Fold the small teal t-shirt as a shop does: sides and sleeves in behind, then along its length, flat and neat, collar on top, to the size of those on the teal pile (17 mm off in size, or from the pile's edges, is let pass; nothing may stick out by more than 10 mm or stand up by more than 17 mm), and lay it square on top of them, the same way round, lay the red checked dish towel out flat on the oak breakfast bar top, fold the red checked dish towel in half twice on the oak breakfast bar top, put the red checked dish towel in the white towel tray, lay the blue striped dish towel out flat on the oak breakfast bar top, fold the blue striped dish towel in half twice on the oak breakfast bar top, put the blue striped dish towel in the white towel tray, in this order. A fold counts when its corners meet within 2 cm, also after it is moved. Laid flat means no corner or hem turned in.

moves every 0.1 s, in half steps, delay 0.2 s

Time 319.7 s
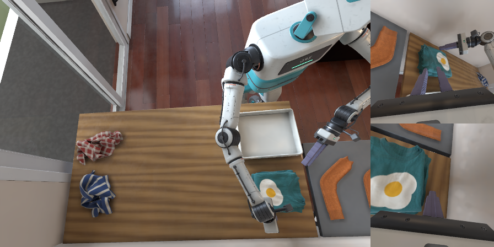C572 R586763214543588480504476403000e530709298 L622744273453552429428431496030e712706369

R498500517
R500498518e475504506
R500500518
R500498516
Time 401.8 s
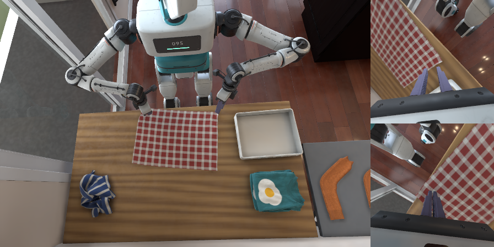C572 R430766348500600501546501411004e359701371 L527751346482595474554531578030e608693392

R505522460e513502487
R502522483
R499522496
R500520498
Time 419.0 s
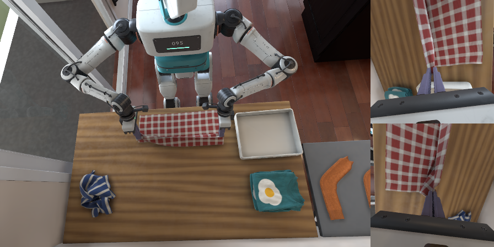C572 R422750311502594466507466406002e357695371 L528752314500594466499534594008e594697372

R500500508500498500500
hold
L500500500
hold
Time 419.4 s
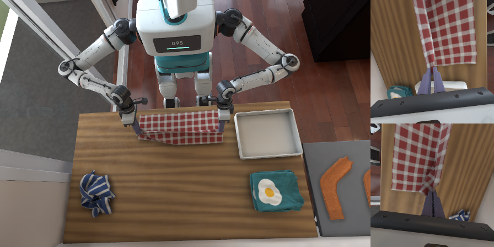C572 R422749316504593463509463408002e354695376 L528751319500593463501537593008e596697375

R500500498498500500500 L500500500e502492500
Re498490500 L500502498e502490502
Re497484503 Le501492504
R500500500e498482502 Le501488504
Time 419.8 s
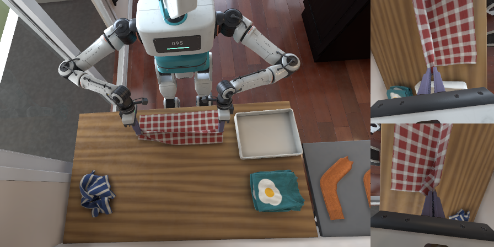C572 R422749316503593463509462408002e354694376 L528751319500593463501537593008e596696375

Re498480502 Le501482504
Re499478504 Le501480506
Re501478504 Le501480506
Re500478502 Le501478504
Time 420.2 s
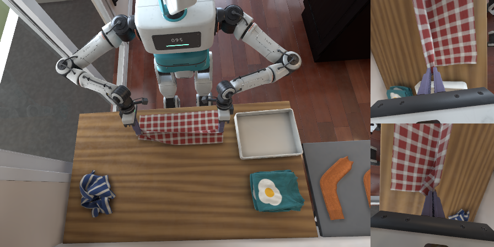C572 R422749316504593463509462408002e353689377 L528751319500593463501537593008e596693375

R500500500e500480502 Le501482504
Re500484502 L500500500e501486504
L500498502e500490502
hold
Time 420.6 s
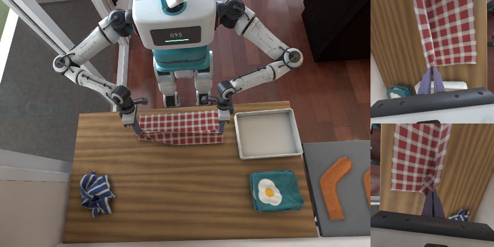C572 R422749316503593462509462408002e354686377 L528751319500593463501537593008e596689376

L500500500
hold
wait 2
R497510521496498499500 L500510518494502501500
R495520542489496498500 L498520537488504501500
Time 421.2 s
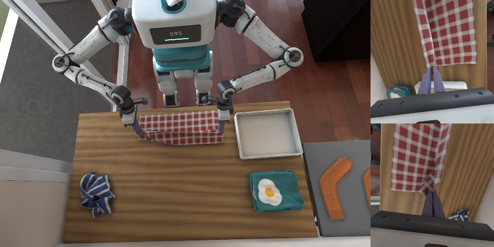C572 R422749316504593462509462408002e354685378 L528751319500593463501537593008e596688376

R495524550487496499500 L498524548486506501500
R495526550487496499500 L496524546488506501500
R494528548489496498500 L497524544488504501500
R494528546489496498500 L497524542488504501495
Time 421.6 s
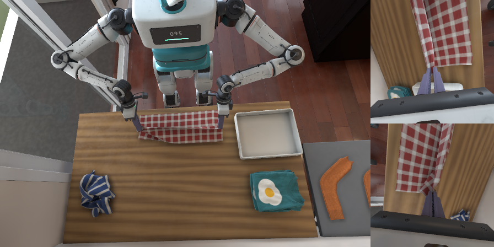C572 R421753323505590457510456411002e350685384 L528755326498590456503544590008e599690381

R497526540492496500500 L496524538492504500500
R499524531496496499500 L498524529494504499500
R499524525496496499500 L497524523494504501500
R499524525496496499500 L497524523494504501500
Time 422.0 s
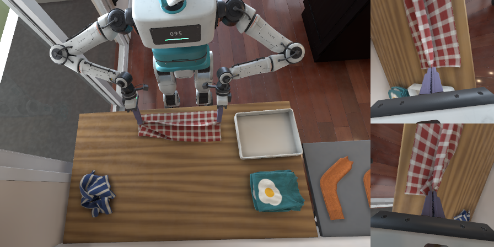C572 R420759333507586450513449415002e346686393 L527760335496586449506551586002e602694388

R498526527496498499500 L499522525494504501500
R497524525496498499500 L499522523494502499500
R499514515 L499514515
R499504504 L499504504
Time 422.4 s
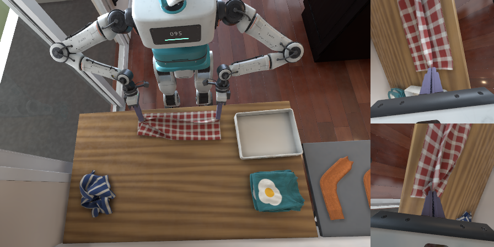C572 R420765340509584447514446417002e345687398 L527766341494583445508556583002e603698393

hold
hold
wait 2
R501480485502500502500 L501480487502500500500
R502460473502502502500 L503462475504498501500
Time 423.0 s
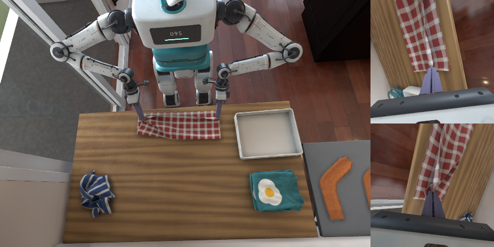C572 R420766341510584447515446417002e345687398 L527767342494583444508556582002e603698393

R504454470504504501500 L504456470506496501500
R504452470504504501500 L502454471506496499500
R504452470504502501500 L502454473506498499500e496472474
R503456467504502501500 L504456470506498499500
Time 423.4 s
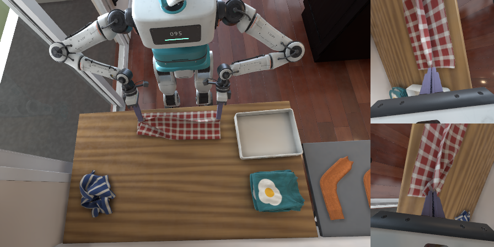C572 R420758336508585449513448416002e345685394 L527759337495585447507553584002e603694389

R503462450504504501500 L504462454506496499500
R504468434506504501500e522494452 L503468440508496500500
R504470425509504502500e527494445 L504470434508496500500
R506470425509506502500e529496444 L504470434508496500500
